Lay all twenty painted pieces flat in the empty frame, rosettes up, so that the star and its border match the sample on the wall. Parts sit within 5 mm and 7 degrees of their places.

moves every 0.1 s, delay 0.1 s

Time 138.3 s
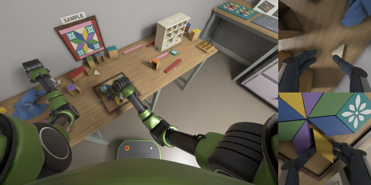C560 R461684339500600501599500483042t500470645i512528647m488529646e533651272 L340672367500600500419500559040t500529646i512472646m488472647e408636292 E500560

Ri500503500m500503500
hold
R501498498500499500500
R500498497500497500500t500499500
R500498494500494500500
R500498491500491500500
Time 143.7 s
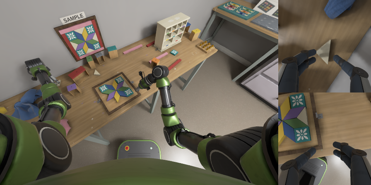C560 R511667354483592534585496552044t500469645i512530647m488530647e552655270 L331679377500600500419500559044t500531646i512470646m488470647e400624300 E500560

R564492517536482478500
R559493516533480471500
R553493514529478465500
R548494513524477461500
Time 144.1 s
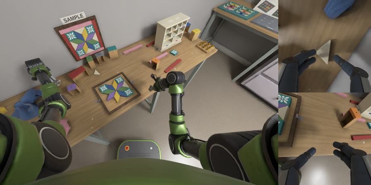C560 R530664361488577563573464558044t500469645i512530647m488530647e557657259 L330679377500600500419500559044t500531646i512470646m488470647e400624301 E500560

R543494512519475458500
R540495512514475456500
R538494512509474454500
R537494511504474453500
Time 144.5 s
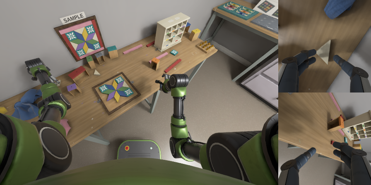C560 R546662366497560580532425558044t500469645i512530647m488530647e557658256 L330679378500600500419500559044t500531646i512470646m488470647e400624301 E500560

R537494512498474453500
R538494512493475454500
R540493514487476455500
R542492515482477456500
